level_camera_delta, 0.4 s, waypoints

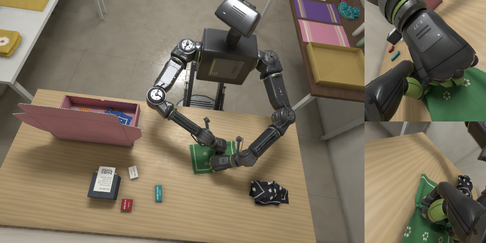R 297 1067 347, 0 100 -1, 100 0 -2, 0, tips 15 32 124, 21 48 125, 4 46 125, -13 47 122, -28 49 110. L 282 1066 254, 0 100 0, 100 0 -2, 0, tips 16 -39 123, 20 -55 125, 3 -49 125, -13 -47 121, -27 -49 109. Base. Camera 1082, 9 90 42, 100 -10 0

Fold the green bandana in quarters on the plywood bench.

R499469502501502501500t503527489i499485493m501492496r500500500l500500500 L502469501501503499500t503475489i500514495m502509496r500500500l500500500 B500500500
